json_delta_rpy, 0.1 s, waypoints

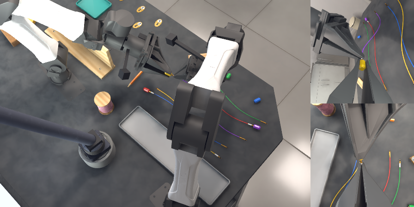R 298 -18 124, -30 43 -85, 84 55 -1, 2. L 281 6 129, 50 -77 -40, -44 18 -88, 11. Camera -44 -473 1073, 22 40 -89, 77 -64 -9

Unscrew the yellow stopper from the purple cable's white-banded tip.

{"right": {"position": {"x": 0.2, "y": 0.0, "z": -0.2}, "rotation": {"roll": -0.6, "pitch": -0.1, "yaw": -0.2}, "grip": 0.00}, "left": {"position": {"x": 0.1, "y": 0.2, "z": 1.2}, "rotation": {"roll": -4.6, "pitch": 7.7, "yaw": 3.6}, "grip": 0.11}}
